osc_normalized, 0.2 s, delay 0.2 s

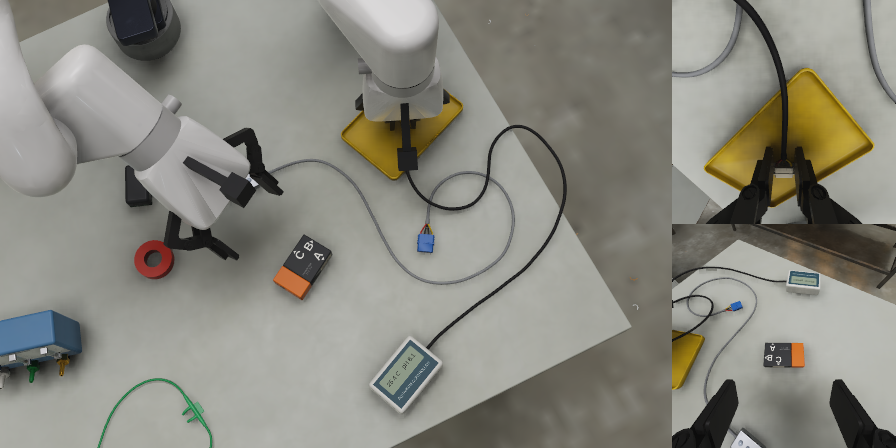R 379 78 117, 51 43 -74, 65 -76 0, 89. L 270 313 33, -7 2 -100, -25 -97 0, 21. Camera 709 163 1018, -31 2 -95, 29 95 -8

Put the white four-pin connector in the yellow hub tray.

[0.000, 0.001, 0.000, 0.000, 0.000, 0.000, -0.99, 0.000, 0.001, 0.000, 0.000, 0.000, 0.000, 0.21]
